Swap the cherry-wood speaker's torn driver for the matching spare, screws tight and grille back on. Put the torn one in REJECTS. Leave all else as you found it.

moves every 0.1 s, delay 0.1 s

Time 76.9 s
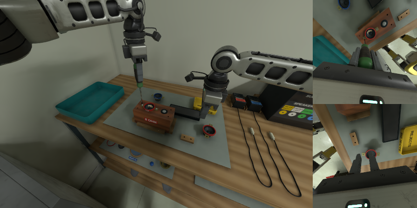C540 R547578327501600500536499593023e607527288 L482550352499600500523500403029e431504302 E500540

L499500499500559500500
L499500499500559500500
L499500500500560500500
L499500500500560500500e499502501
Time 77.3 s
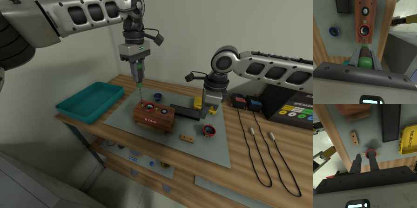C540 R547578327501600500536499593023e607527288 L481550352500600500438500421029e430506302 E500540

L499501500500556500500
L500505500501535500500
L500509500500508500500
L500507500499477500500
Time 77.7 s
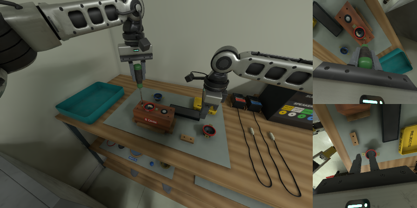C540 R547578328501600500536499593023e607528288 L481551352500600501404500474029e429508303 E500540

L501507500499453500500
L501506500499442501500
L501506500499439501500
L500506500499439500500
